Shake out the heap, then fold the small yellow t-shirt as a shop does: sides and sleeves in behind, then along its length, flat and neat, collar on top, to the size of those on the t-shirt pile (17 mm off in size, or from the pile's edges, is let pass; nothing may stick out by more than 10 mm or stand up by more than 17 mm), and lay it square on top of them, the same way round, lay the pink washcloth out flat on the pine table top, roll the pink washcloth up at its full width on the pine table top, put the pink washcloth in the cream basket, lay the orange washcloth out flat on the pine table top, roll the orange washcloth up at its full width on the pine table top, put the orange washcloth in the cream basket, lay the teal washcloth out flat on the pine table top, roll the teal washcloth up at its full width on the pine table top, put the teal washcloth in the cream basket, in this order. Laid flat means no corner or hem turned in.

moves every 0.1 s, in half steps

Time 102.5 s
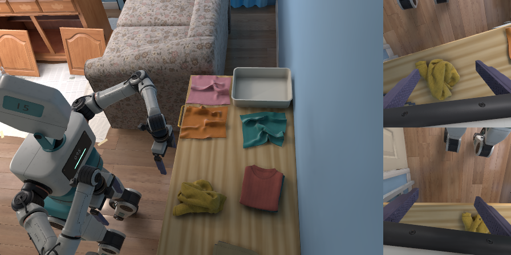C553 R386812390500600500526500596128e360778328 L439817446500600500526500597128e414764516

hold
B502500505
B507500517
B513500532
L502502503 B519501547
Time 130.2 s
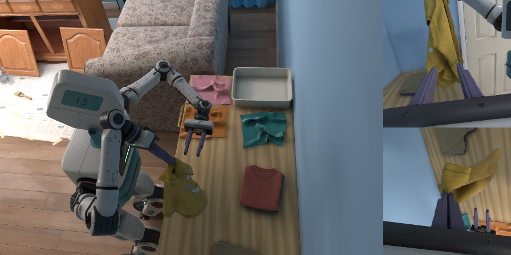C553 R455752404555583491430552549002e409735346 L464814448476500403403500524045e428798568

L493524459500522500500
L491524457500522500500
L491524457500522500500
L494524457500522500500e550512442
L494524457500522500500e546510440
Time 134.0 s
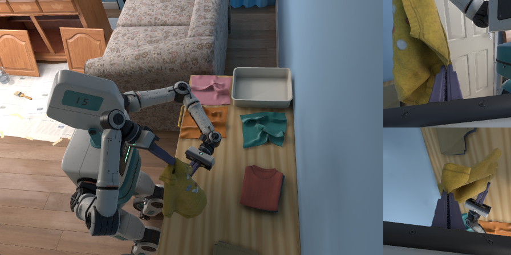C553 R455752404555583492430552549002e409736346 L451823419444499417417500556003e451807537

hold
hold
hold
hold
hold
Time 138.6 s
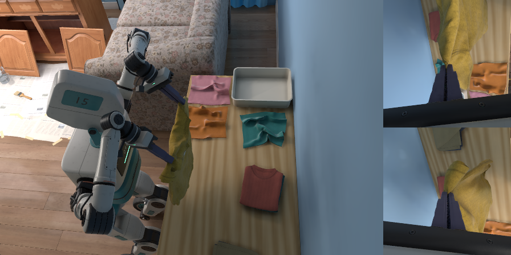C553 R452762412557582492430553547002e406733347 L461763481557582492419557510003e413736555

L500496500502500499500
hold
hold
hold
hold
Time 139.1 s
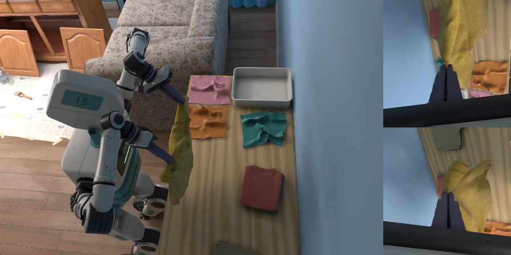C553 R452762412557582492430553547002e406733347 L461762481557582492419558511003e413736555

hold
hold
R499452496 L501452504
R497412492 L500410507e487472475
R495434496 L499434506
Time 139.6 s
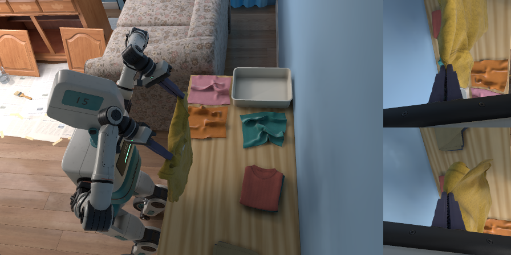C553 R452753411556582493429553548002e405730349 L461753482557582492419557511003e412733552

R503486498 L506488501
R532556497e513520481 L532556497
R554602493e527540469 L553602494
R541578495 L539578497
R507516500 L507516500
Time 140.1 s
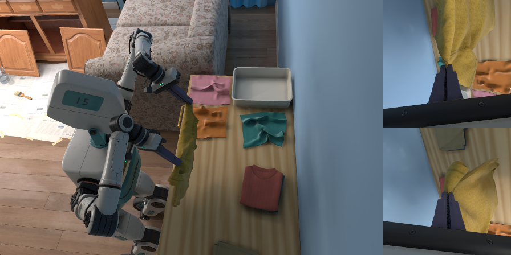C553 R460765410557582492430553547002e408735346 L469765481557582493419557511003e416737554

R456440504 L459440505
R427396508 L429396507
R446424507 L446424507
R490484503 L487484502
R544558496e517522483 L544558496e513516511
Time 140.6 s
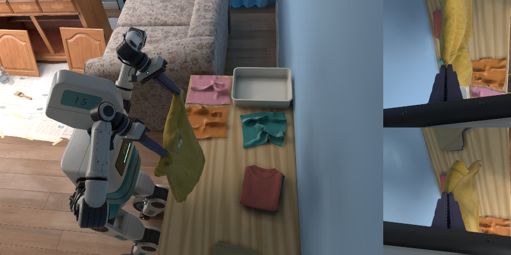C553 R449750411557582492430554547002e404729350 L459750482557581492419558511003e412733552

R572604490e532542470 L573604492e530532518
R551578493 L551578493
R512524499500498500500 L510526497
R468490503 L468490503
R446480507 L449480507
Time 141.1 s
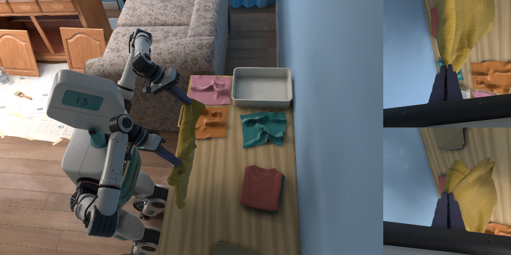C553 R457764410557582493430553547002e407735345 L466764481557582492419558511003e415737555

R462486502 L462486505
R487496502
hold
hold
hold
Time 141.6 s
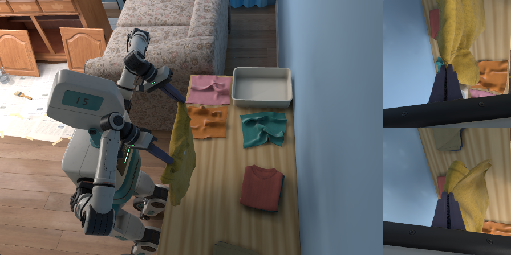C553 R452763411557582492430553547002e406733346 L461762482557582492419557511003e413737556

hold
hold
hold
hold
hold
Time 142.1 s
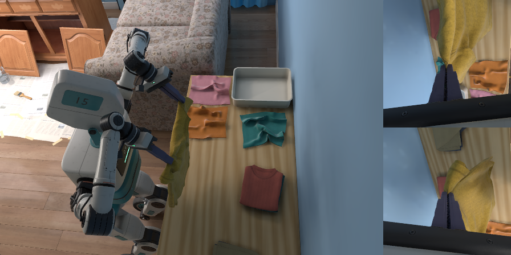C553 R452763411557582492430553547002e406733346 L461762482557582492419558511003e413737556

hold
hold
hold
hold
hold
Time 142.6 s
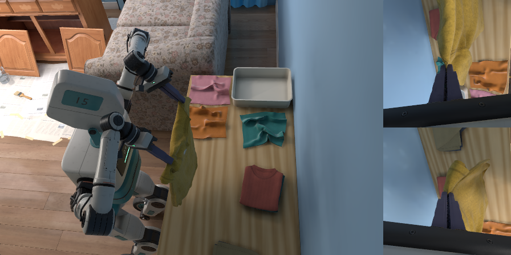C553 R452763411557582492430553547002e406733346 L461762482557582492419558511003e413737556

hold
hold
hold
hold
hold
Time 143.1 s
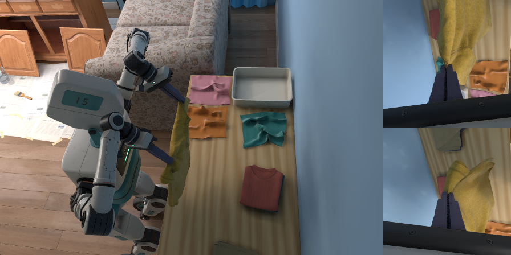C553 R452763411557582492430553547002e406733346 L461762482557582492419558511003e413737556

hold
hold
hold
hold
hold
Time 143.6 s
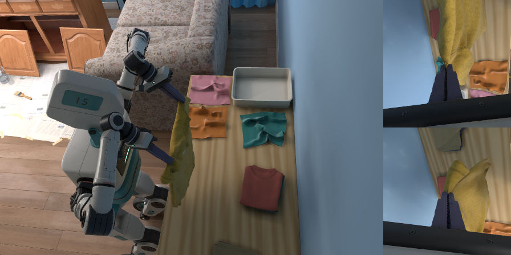C553 R452763411557582492430553547002e406733346 L461762482557582492419558511003e413737556

hold
hold
hold
hold
hold
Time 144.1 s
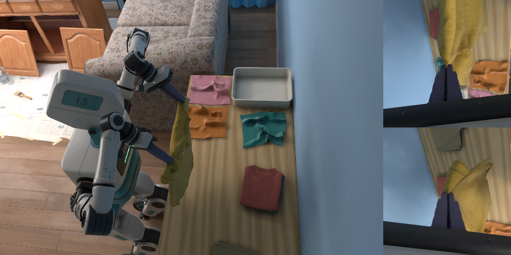C553 R452763411557582492430553547002e406733346 L461762482557582492419558511003e413737556

hold
hold
hold
hold
hold
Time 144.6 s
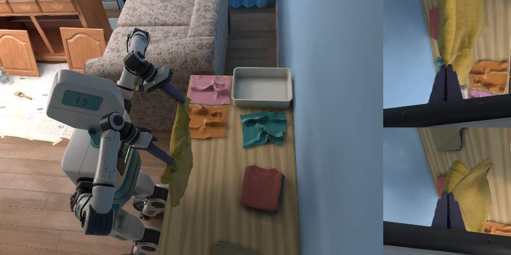C553 R452763411557582492430553547002e406733346 L461762482557582492419558511003e413737556

hold
hold
hold
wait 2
R490506503501502504500 L491506504501500504500
R480512507503506508500 L480512510501500509500
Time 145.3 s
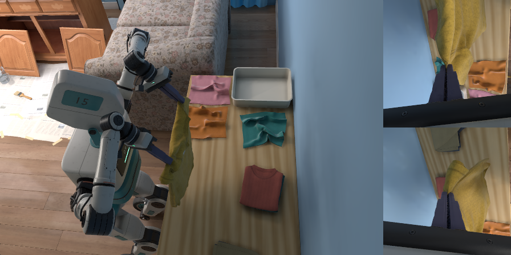C553 R451764411555583492429551548002e406733346 L460763482555583492418556511003e413737556

R469518512505508514500 L469518512502500513500
R459524515507508520500 L462524515503500518500
R454530515508510521500e501496509 L456532517503500522500e493506507
R453536517509514523500e502496506 L451536518503500525500e494506509
R453538517509514526500e506502505 L450538516504500527500e500508507
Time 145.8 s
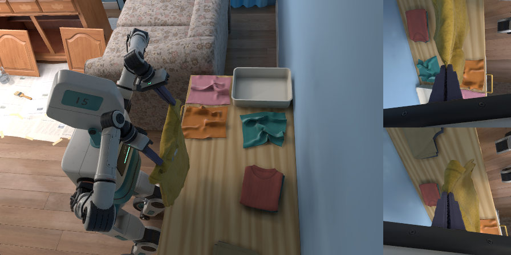C553 R439771415538592494427535559002e407732348 L448771487539592495409539512003e412739558

R456540514509512526500 L456540514504500527500e505510507
R458542510509512526500 L461540511504500527500
R460542509510512525500 L460542509503500525500
R460544506506508523500 L460546506503498522500
R462546505504502519500 L462546505502498520500
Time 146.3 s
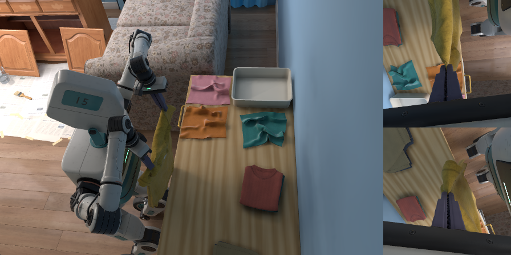C553 R428783418517599497428514568002e410735347 L437783489518598498402518513003e414742560

R465548506503500518500 L465548506501500519500
R468550503503500518500e511516492 L469550505501500519500
R473552504503500518500e513518491 L473552504503500518500
R480552502503500518500e517524493 L480552502503500518500
R488552501502498513500e520528493 L488552501502500513500e508514504
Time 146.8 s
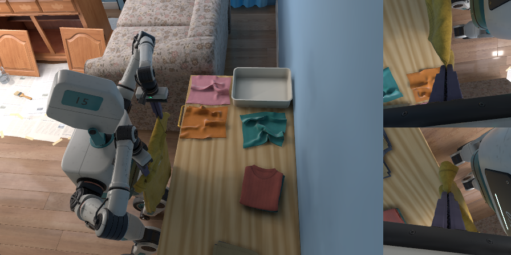C553 R421796419502600500426502568002e414740345 L430796490502600500401502513003e417747562

R496552501501496509500e520526493 L496552501500500510500e508514504
R498552501501494509500e518526494 L497552500500500507500
R500554500501494509500e518526494 L498554501500500507500
R500554500502494506500 L500554500502500506500
R500554500502494506500 L500554500500500507500
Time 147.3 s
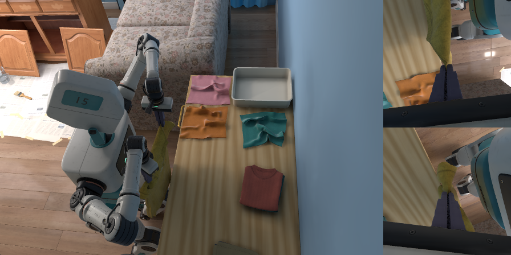C553 R420811419494600501423495564002e419748344 L430811491494600501401494513003e420751563

R500550500502496506500 L500550500
R503546500501496504500 L503544500501500504500
R503536500500496503500 L502536499
R502524499 L502526499500500503500
R499512498501498502500 L500512500
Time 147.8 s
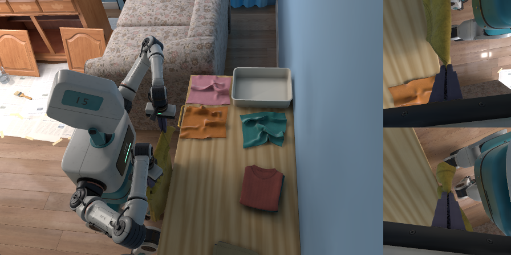C553 R420822419490599501421492561002e424754343 L430822490490599501401490513003e423755563

hold
hold
hold
hold
hold
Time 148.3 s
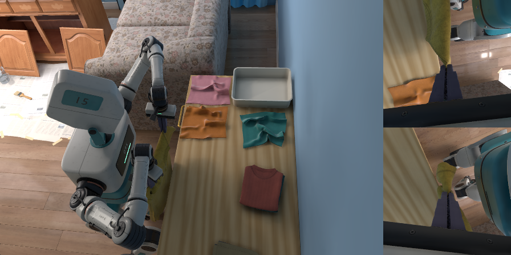C553 R420822419490599501421491561002e423755343 L430822490490599501401490513003e423756564

hold
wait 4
R504508499e498498501 L504508499
R510518500499500498500 L512518499
R516526498500500497500 L516528498500500497500e505500497
R522532497499498496500 L520534498499500496500
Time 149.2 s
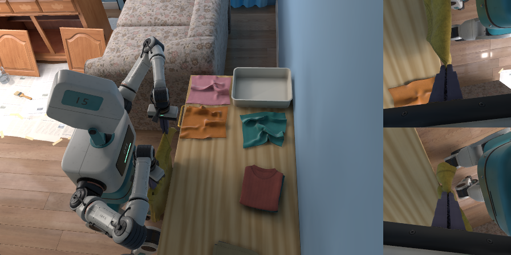C553 R422826419491600501421492561002e424756343 L432826490491600501401490513003e424756563

R527538496501498494500 L527536496498502494500
R529542496501498494500 L529540496498502494500
R531540495498498494500 L531540495500500493500
R534536496498500494500 L533538494
R535534497500498493500e506510501 L535534494498500494500
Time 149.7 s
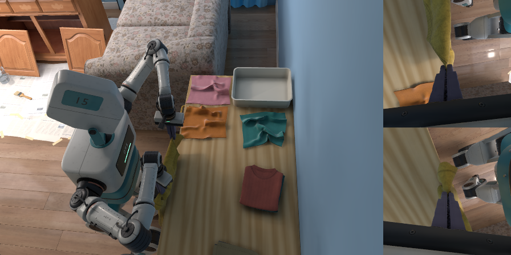C553 R430837418496600500420496560002e427762343 L440837489495600501401495513003e429759561

R535530497500498493500 L537530496498500494500
R535526494 L535526497500500493500
R537522493499502496500 L538522495
R540520494 L538520495
R541518495500504497500 L540518494
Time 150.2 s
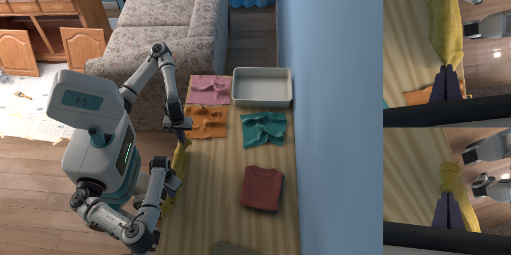C553 R441844416500600500420500560002e428765343 L450844488499600501401499514003e433762559

R541516495500506500500 L543518494e515500487
R543514494500508500500 L543516494e514498485
R544514493500508500500 L545514495
R547514493502506499500 L547514493
R549514492500506497500 L549512492
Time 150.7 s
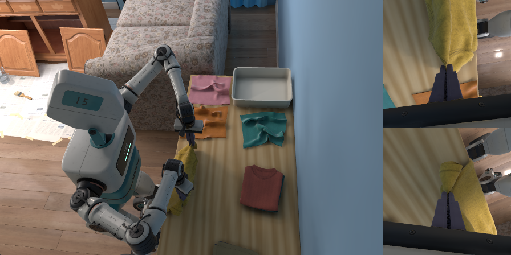C553 R453848415499600500424499565002e430769344 L462848486499600501401499514003e438763554

R549512492499506498500e509504513 L550510494
R548510495500506500500e509502513 L548510495
R550510494500508500500 L548512495
R550510494500508500500 L549512492
R548510495500506497500 L549508492
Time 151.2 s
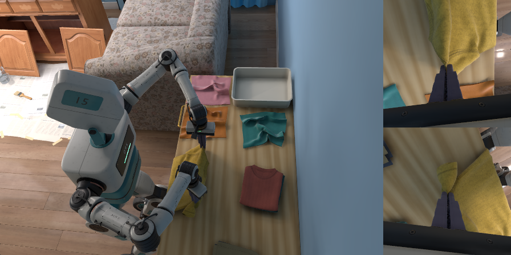C553 R466851413499600500428499570002e433772347 L476851484499600501401499514003e444765549

R547508493500508497500 L547508493
R547506493500510500500 L547508493499498498500
R547508493500510500500 L547508493
R547508493499512498500 L547506493499496498500
R547506493500514497500 L547506493e516502474
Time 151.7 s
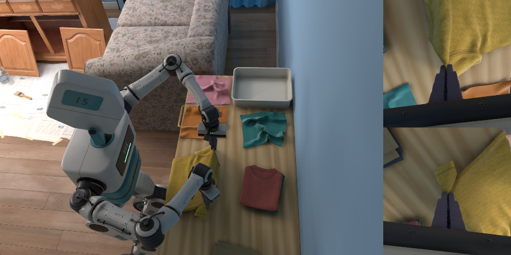C553 R479854411499600500435500576002e436775351 L489854482499600500401499512003e448768543

R547506493502512499500 L548508495500496497500
R549506492500512500500 L550508494502496499500
R548506495499514498500 L547506493500496500500
R548506495499514498500 L547504493499496498500
R547504493499512498500 L547504493499496498500
